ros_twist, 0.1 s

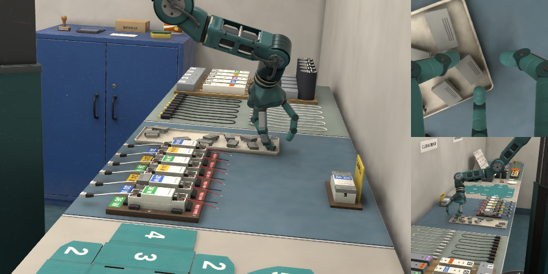R 507 -181 31, 23 -11 -97, 7 -99 13, 57, tips 0 -36 152, 32 19 152, -32 19 152. Base. Camera -401 -1351 462, 49 82 -28, 86 -50 5

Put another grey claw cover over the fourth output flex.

twist: {linear: {x: 0.007, y: 0.008, z: -0.013}, angular: {x: 0.00, y: 0.00, z: 0.00}}
gripper: {position: 0.057}
thumb: {thumb_x: 0.000, thumb_y: 0.000, thumb_z: 0.000}
index: {index_x: 0.000, index_y: 0.000, index_z: 0.000}
middle: {middle_x: 0.000, middle_y: 0.000, middle_z: 0.000}
cmd_vel: {linear: {x: 0.000, y: 0.000}, angular: {z: 0.00}}
